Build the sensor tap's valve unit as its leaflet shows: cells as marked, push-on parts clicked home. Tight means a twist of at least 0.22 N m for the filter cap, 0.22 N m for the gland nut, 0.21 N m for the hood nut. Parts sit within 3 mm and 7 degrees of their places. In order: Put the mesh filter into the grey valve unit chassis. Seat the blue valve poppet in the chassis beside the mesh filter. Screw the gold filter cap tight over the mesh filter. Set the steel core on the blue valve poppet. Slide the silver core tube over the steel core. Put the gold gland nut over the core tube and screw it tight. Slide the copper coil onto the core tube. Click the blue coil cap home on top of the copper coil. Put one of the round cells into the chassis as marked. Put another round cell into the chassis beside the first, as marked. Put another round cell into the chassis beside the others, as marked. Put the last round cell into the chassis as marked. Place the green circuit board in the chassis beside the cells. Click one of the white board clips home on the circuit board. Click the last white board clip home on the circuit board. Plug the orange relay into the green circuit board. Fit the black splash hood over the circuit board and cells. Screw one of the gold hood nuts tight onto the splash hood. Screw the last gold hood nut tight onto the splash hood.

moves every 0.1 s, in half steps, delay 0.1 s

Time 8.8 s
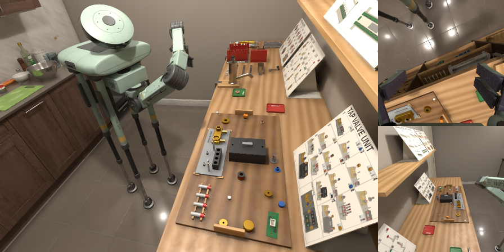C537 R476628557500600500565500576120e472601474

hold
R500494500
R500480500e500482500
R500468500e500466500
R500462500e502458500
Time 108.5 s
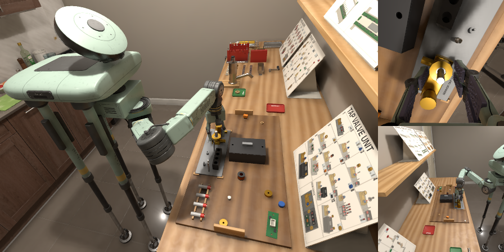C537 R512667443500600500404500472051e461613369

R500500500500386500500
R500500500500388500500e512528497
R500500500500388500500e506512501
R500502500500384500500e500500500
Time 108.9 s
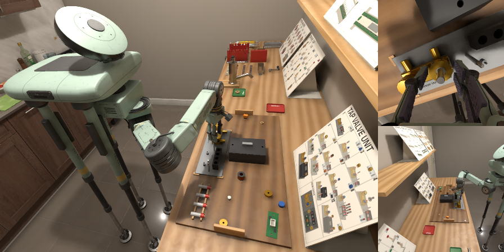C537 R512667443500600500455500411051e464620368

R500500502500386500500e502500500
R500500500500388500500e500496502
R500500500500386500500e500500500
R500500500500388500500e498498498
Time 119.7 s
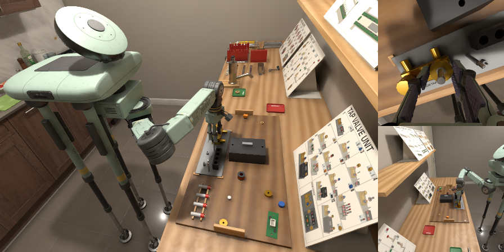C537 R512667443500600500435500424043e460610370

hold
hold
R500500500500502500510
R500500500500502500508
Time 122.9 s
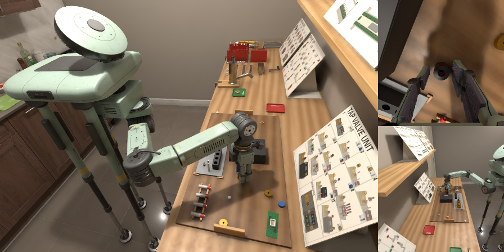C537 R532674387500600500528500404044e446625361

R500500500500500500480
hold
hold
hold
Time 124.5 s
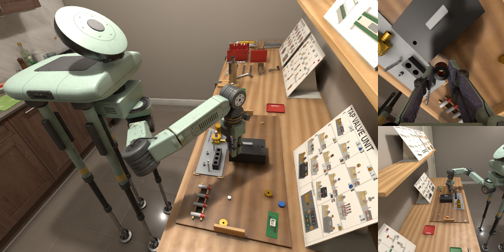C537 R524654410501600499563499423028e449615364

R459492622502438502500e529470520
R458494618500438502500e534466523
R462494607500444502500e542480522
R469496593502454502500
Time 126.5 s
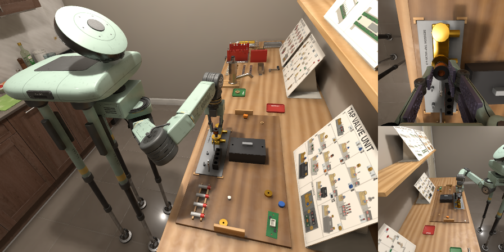C537 R512658443500600500596500472028e462612370

R500512500
R500512500
R500510500
R500510500
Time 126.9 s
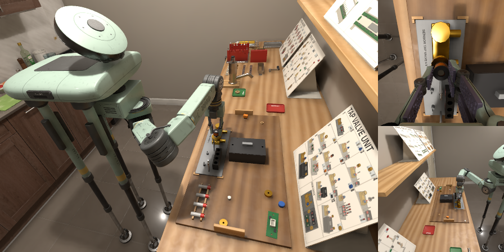C537 R512661443500600500596500472028e462613370

R500512500
R500512500
R500510500
hold
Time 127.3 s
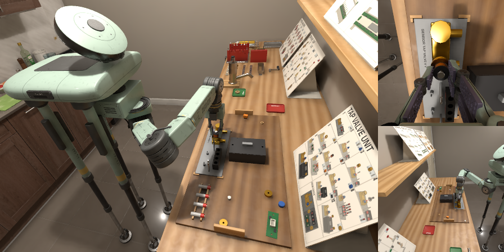C537 R512663443500600500596500472028e462614369

R500500500
hold
hold
hold
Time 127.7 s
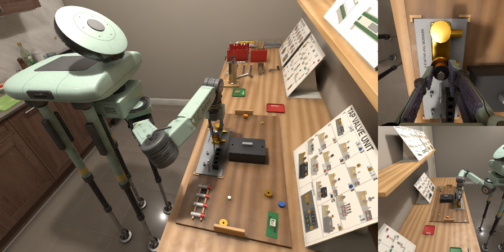C537 R512663443500600500596500472028e462614369

hold
hold
R500500500500500500510
hold
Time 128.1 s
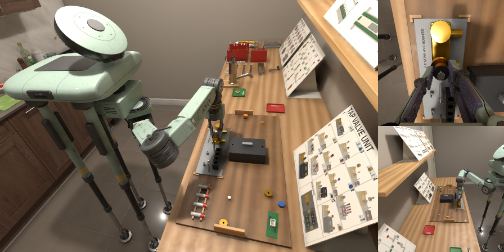C537 R512663443500600500596500472028e462614369

hold
hold
hold
R500486500
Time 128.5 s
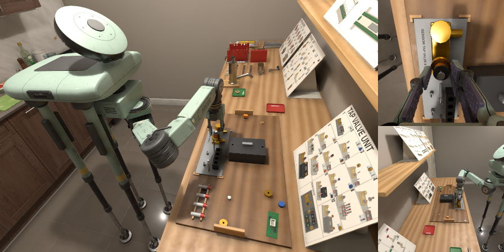C537 R512663443500600500596500472038e462614369

R500464498
R510452481
R524454452
R542468421
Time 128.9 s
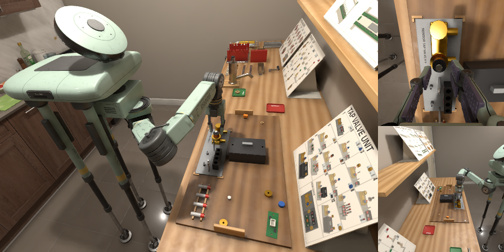C537 R515655439501600500596500472038e460612369

R554488398e474512485
R561502386e467494489
R563506384e474494493
R564506382e489506494
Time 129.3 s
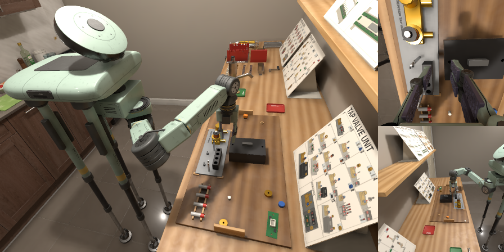C537 R527653417500600501596500472038e454613367

R564508380
R564508382
R562508382
R563508384
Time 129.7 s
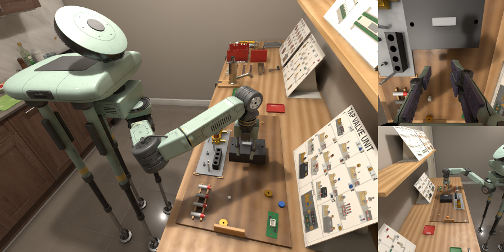C537 R540655392499600501596501472038e456616366

R564508382
R563512386
R563520386
R556542400498498498500
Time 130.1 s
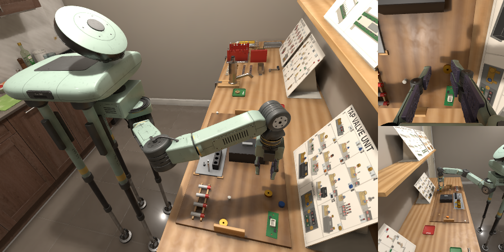C537 R553657368499600501596501472038e466618370

R549566414
R534570441
R519556465
R511534485
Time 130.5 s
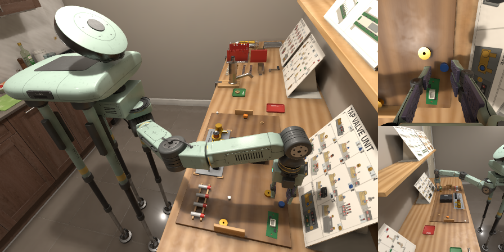C537 R560670354499600501596501473038e473625372

R505514495
R502504500
hold
hold
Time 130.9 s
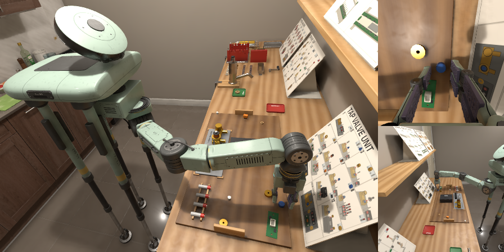C537 R560672353500600500596500473038e473626372

R500510502
R500524502500500500474
R500526502
hold
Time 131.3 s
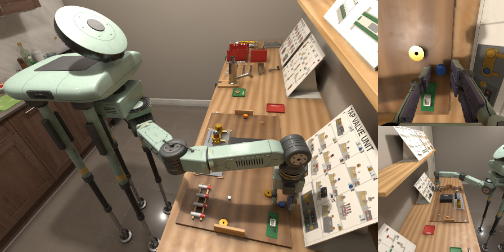C537 R560675353500600500596500473033e473627372

R500502500
hold
hold
hold
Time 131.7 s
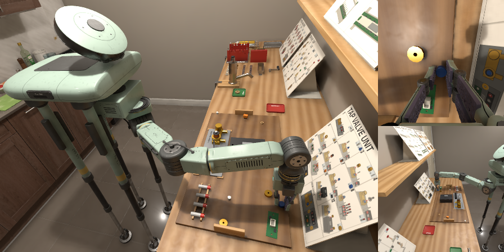C537 R560676353500600500596500473019e473628372

hold
R500500500500500500490
hold
hold
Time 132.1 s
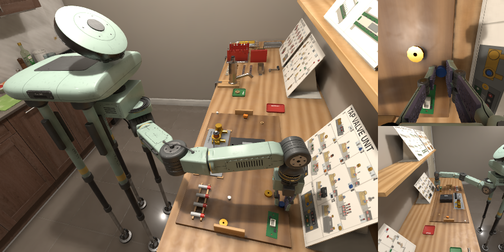C537 R560676353500600500596500473019e473628372

hold
hold
R496478509
R489454523
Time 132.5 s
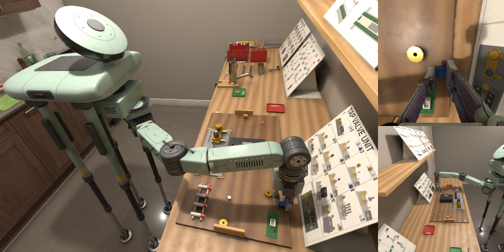C537 R560674354500600500596500473019e472627372

R475424546
R464412567
R452424588
R443452607
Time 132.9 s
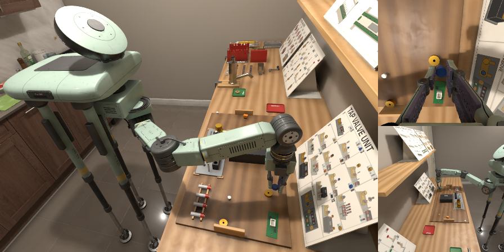C537 R553658367501600499596499473019e465619369

R437478616
R433490623
R433496625
R432496628
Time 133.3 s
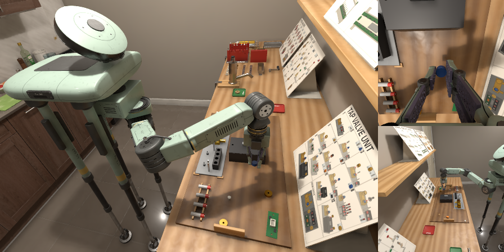C537 R540655392501600499596499473019e456615366

R433496625
R435496625
R435496625
R432496628
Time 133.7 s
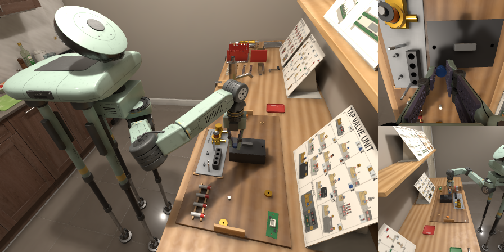C537 R526654419501600499596499473019e454612367

R436496620
R442498609
R458506581
R473514553
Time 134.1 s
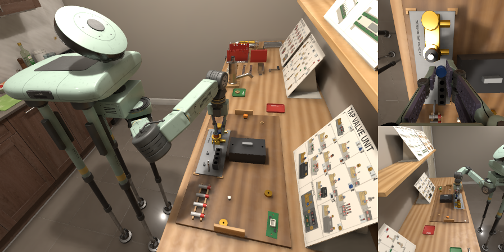C537 R514654440501600499596499473019e458606371

R489512523
hold
R500500502
hold
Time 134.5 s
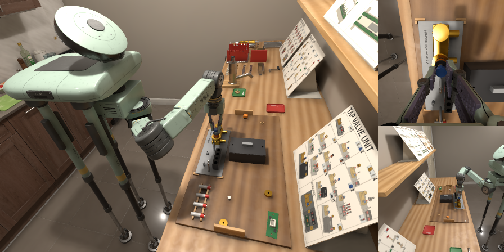C537 R512655443500600500596500473019e459607371

hold
R500504500
R500510500
R500512500
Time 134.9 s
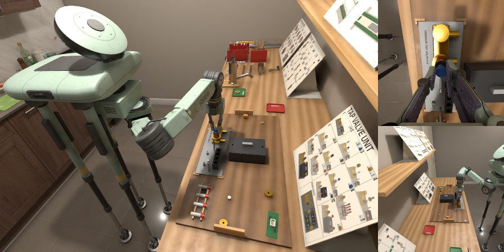C537 R512656444500600500596500473019e460607371

R500512500
R500510500
R500510500
hold
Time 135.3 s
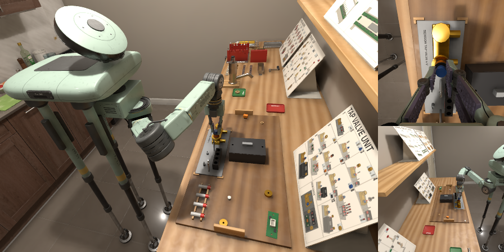C537 R512659444500600500596500473019e460608371

hold
R500500500
hold
hold
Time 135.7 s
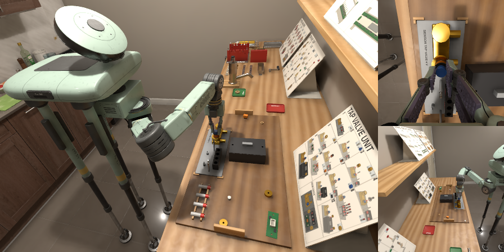C537 R512659444500600500596500473019e460608371

hold
hold
hold
R500502500
